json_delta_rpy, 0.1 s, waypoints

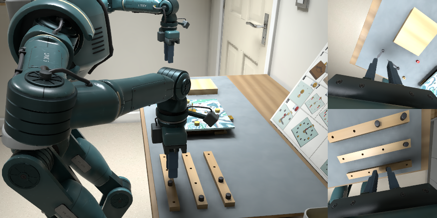R 301 -320 57, 1 1 -100, 1 -100 -1, 25. L 373 371 121, 0 0 -100, 27 -96 0, 28. Base. Camera 218 -958 498, 9 91 -41, 99 -10 0

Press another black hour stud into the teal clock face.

{"right": {"position": {"x": -1.2, "y": -14.6, "z": -7.1}, "rotation": {"roll": -0.1, "pitch": 0.5, "yaw": 0.7}}, "left": {"position": {"x": -0.6, "y": -0.4, "z": 0.5}, "rotation": {"roll": 0.2, "pitch": -0.1, "yaw": -0.6}}, "base": {"forward": -0.2, "left": 0.2, "turn_left": 0.0}}
